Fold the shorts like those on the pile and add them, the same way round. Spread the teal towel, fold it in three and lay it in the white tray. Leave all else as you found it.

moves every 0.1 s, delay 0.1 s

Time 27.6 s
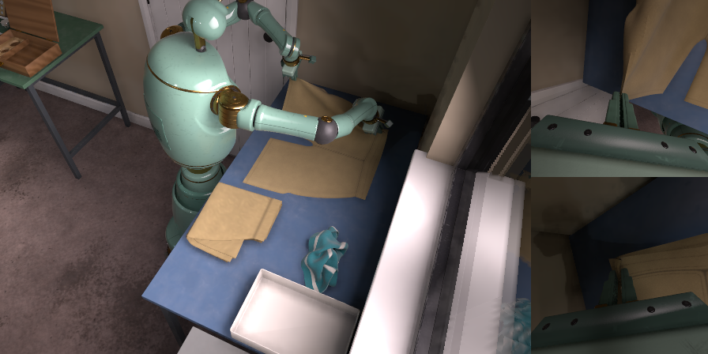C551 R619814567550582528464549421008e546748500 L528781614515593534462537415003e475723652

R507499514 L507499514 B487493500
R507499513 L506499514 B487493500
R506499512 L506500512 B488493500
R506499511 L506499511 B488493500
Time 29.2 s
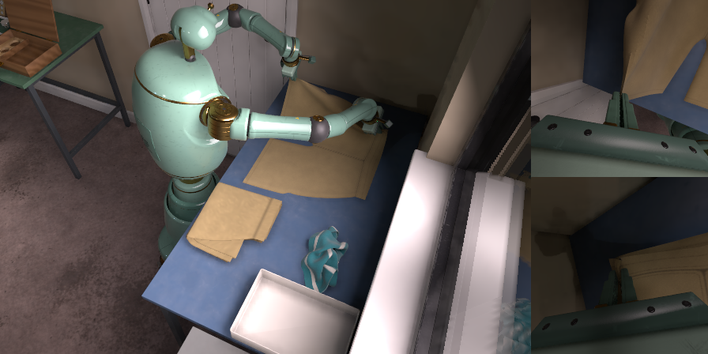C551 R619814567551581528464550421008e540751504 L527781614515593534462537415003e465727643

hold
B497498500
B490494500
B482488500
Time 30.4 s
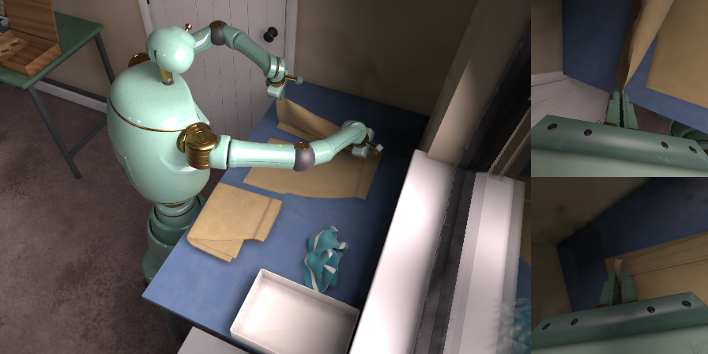C551 R603814533551581528464550421008e525751473 L512781580515593534462538415003e451727612

B463475500
B469479500
B475484500
B482489499
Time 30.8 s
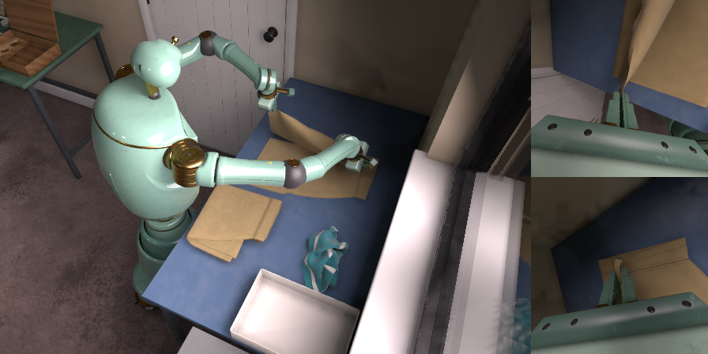C551 R596814516551581528464550421008e517751455 L504781563515593534462538416003e443727594

B490493500
hold
hold
hold
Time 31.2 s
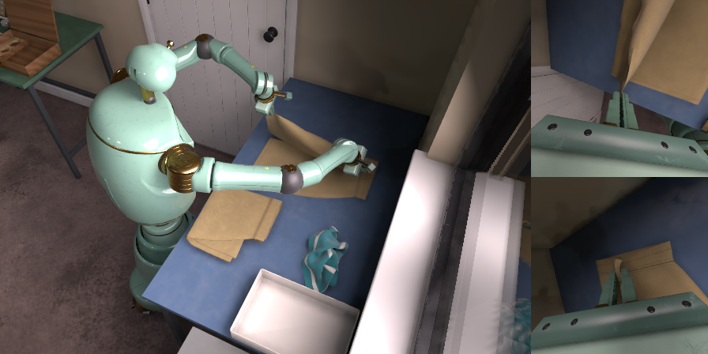C551 R594814512551581528464550421008e514751450 L502781559515593534462538415003e440726589

hold
hold
hold
hold
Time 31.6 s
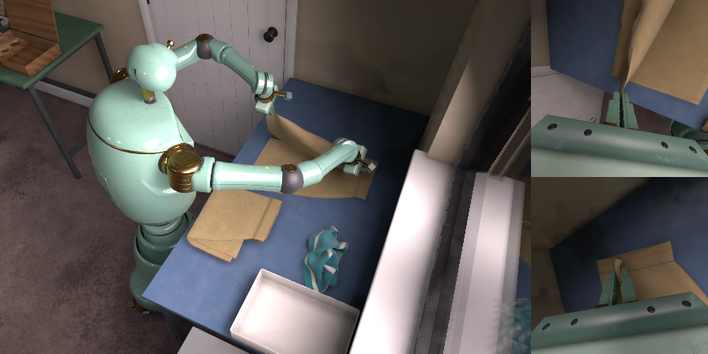C551 R594814512551581528464550421008e514751450 L502781559515593534462538415003e440726589

hold
hold
L499500498
L498500497
R499500499 L496501495
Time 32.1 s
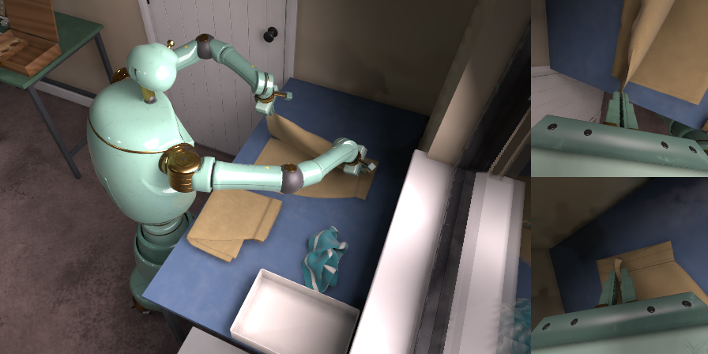C551 R594814512551581528464550421008e514751450 L502781559515593534462537415003e440727589

R499500499 L495503492
R500501499 L494505489501500500500
R500501498 L493506487
R500502498 L491507484501500499500
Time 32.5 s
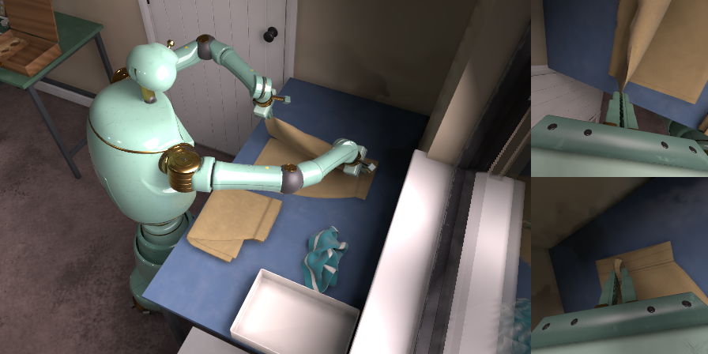C551 R594815512551582528464550421008e514751450 L500783555515592535462538416003e441726588

R499502498 L490508483
R499502498 L490510483
R500502498 L491511483501500500500
R500503498 L491512484
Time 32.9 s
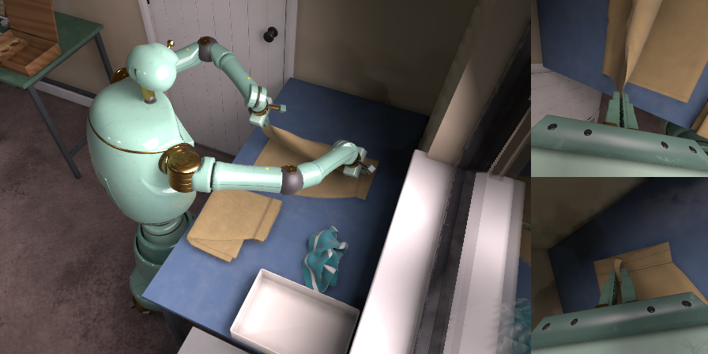C551 R594816511551581528464550421008e514752449 L497787548516592536462539416003e443726585

R499503498 L491511484
R499503498 L491512485501500499500
R499503498 L492513485
R499504497 L492514486
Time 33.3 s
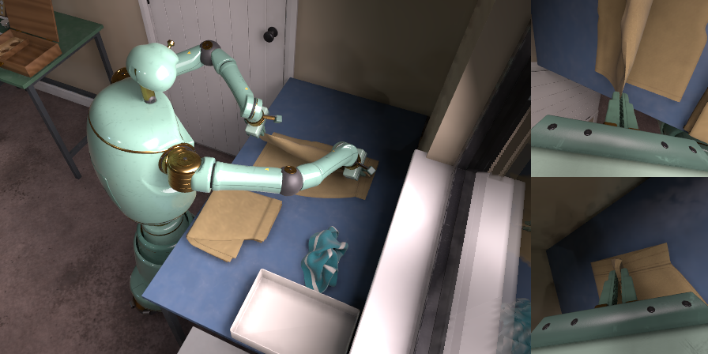C551 R594817511551581528464550421008e514753449 L493793542517591537463541417003e445728580

R499504497 L492515486501501500500
R499504498 L493516487502500499500
R499504498 L493516487
R499504498 L493516488501500500500
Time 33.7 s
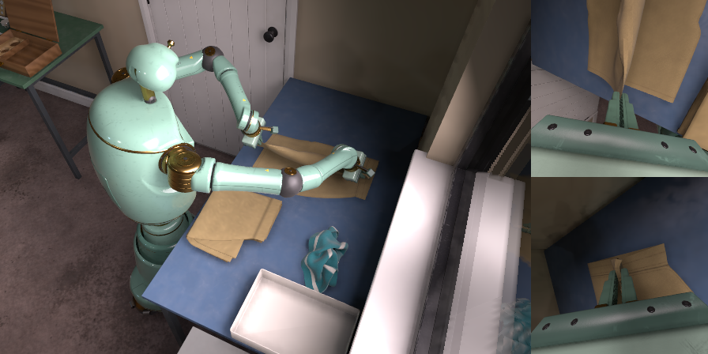C551 R594820510551581528464550421008e514754448 L491800536518590539463543418003e447730575

R499504498 L493517488501501499500e504513490
R499504498 L493518488
R499505498 L493518489501500499500
R499505498 L494518489
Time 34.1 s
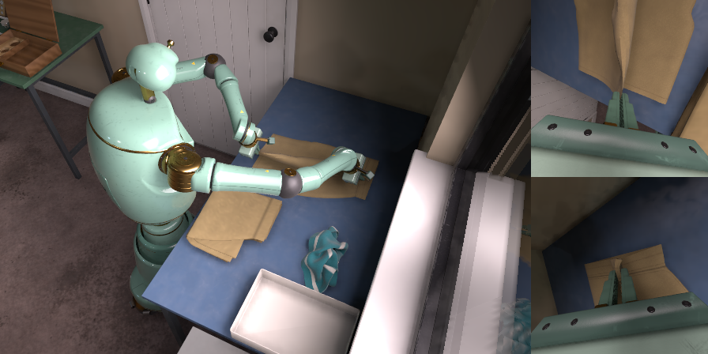C551 R594822509551581528464550421008e514755448 L488808531519590540463545418003e449735571

R500505498 L494518489501500500500
R500505498 L494518489
R499505498 L494518490
R499506498 L494518491500500499500
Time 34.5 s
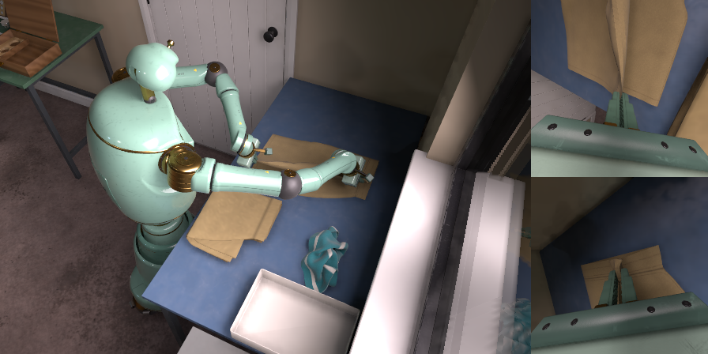C551 R594824508551582528464550421008e513756448 L486816526519589542463546419003e450740566

R500506498 L494518491
R500505498 L495516492e500520494
R499504498 L496514493501500500500e498525499
R499504499 L496512495e498522498
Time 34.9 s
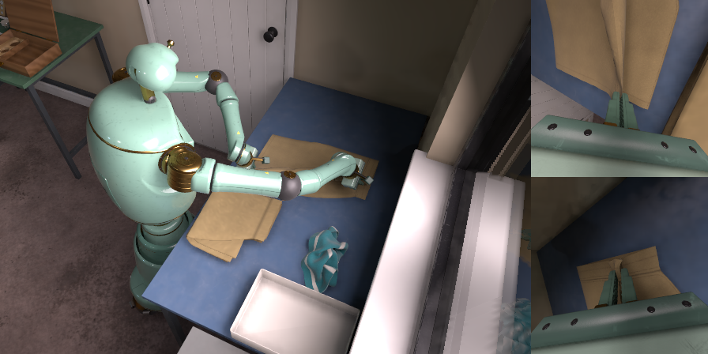C551 R594827507551581528464550421008e513758448 L484824522519589542464546419003e450747562

R500503499 L497509496e498515499
L498506497e498512500
R500501500 L498504498e498510501
hold
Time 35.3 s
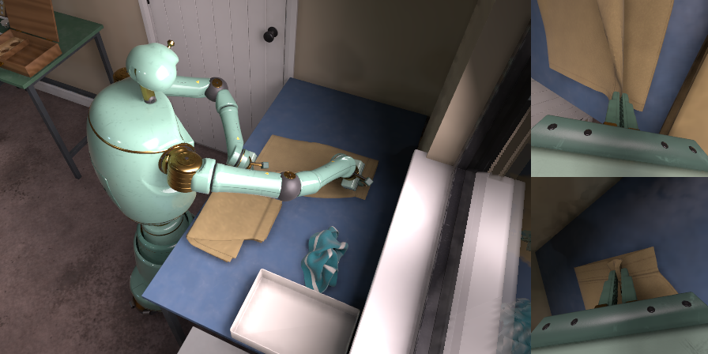C551 R594828507551582528464550421008e513759448 L483828521519588543464547419003e450755561

hold
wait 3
R499499498 L498500498
R498500497501500500500 L497500496
R498500496 L495501494
